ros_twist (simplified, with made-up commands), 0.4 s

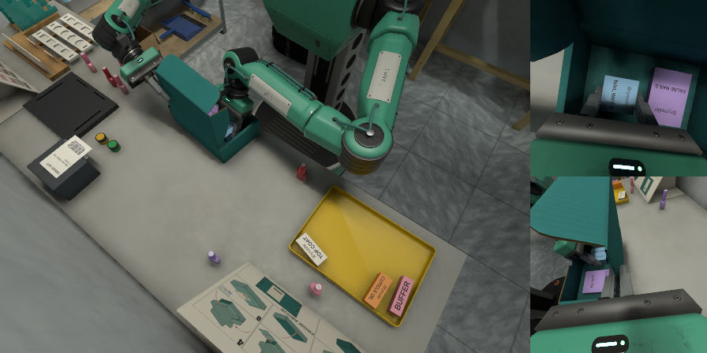R 592 -100 134, -2 85 -53, 100 3 0, 6. L 513 33 29, 38 -1 -92, -2 -100 0, 53. Base. Camera 832 481 752, -33 -31 -89, -67 74 -1

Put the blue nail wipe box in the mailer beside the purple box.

right_twist: {linear: {x: 0.000, y: 0.000, z: 0.000}, angular: {x: 0.00, y: 0.00, z: 0.00}}
right_gripper: {position: 0.000}
left_twist: {linear: {x: 0.000, y: 0.001, z: 0.001}, angular: {x: 0.00, y: 0.00, z: 0.00}}
left_gripper: {position: 0.068}
cmd_vel: {linear: {x: 0.000, y: 0.000}, angular: {z: 0.000}}
